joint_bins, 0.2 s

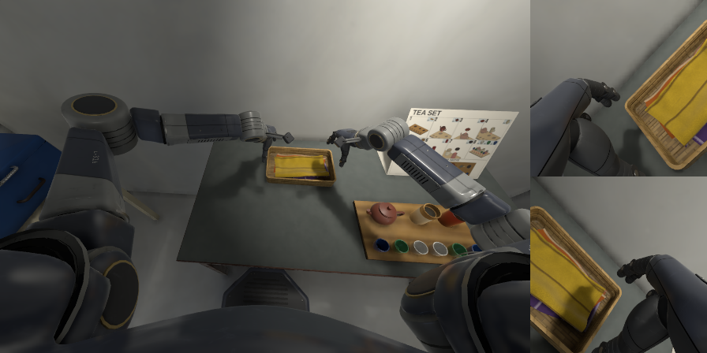R joints 59 69 -87 91 55 -56 22, 574 -247 191, 5 1 -100, 97 22 5, 96, tips 15 -8 124, 24 104 125, 6 104 125, -10 40 66, -22 39 60. L joints 19 89 -107 82 54 -51 66, 586 14 187, 4 -1 -100, -96 26 -4, 96, tips 15 9 124, 24 -104 124, 6 -104 125, -10 -40 66, -21 -39 60. Torso joints 615. Base. Head 3 56. Camera 103 3 705, 56 3 -83, 5 -100 0

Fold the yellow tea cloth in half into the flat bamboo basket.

145 125 124 155 119 123 136 255 128 128 128 128 128 128 128 128 128 128 128 128 128 128 128 150 134 125 161 115 128 141 255 128 128 128 128 128 128 128 128 128 128 128 128 128 128 128 128 128 128 128 128 128
